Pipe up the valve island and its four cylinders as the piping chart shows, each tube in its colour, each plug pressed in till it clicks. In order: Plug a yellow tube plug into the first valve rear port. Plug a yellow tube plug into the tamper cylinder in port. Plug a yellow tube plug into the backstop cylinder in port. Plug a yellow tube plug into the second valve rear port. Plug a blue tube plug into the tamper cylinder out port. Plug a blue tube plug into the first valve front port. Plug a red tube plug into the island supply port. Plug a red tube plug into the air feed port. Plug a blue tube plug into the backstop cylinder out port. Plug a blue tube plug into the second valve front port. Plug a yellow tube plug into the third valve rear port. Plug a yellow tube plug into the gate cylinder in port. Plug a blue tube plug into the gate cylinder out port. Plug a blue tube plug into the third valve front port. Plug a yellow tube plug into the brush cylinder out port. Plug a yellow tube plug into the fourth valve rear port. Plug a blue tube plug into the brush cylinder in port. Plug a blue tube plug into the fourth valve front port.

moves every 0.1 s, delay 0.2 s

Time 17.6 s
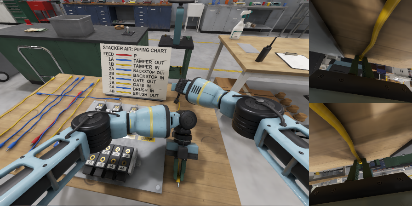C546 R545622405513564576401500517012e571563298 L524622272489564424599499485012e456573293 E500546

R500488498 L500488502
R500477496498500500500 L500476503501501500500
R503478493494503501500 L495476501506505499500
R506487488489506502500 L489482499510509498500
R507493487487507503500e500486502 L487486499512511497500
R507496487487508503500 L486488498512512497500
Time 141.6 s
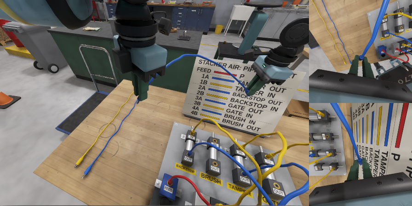C546 R599575339495600503515498599013e630528266 L493549304496600500562502422012e420501287 E500546

hold
hold
hold
B499500498
B495502490
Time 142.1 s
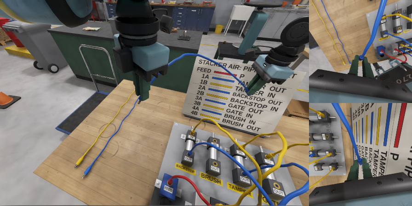C546 R599575339495600503515498599013e630528266 L494549304497600500562502422012e420500287 E500546

B491504478
B486507466
B481509455
B477511445
B475513437
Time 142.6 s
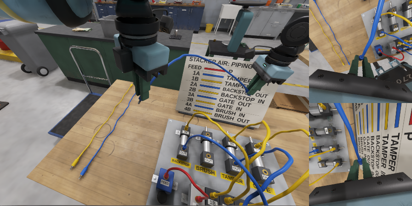C546 R599575339495600503515498599013e630528266 L494549304497600500562502422012e420500287 E500546

B473514432
L499500500 B471515428
B470516425
B469516424
B470516427
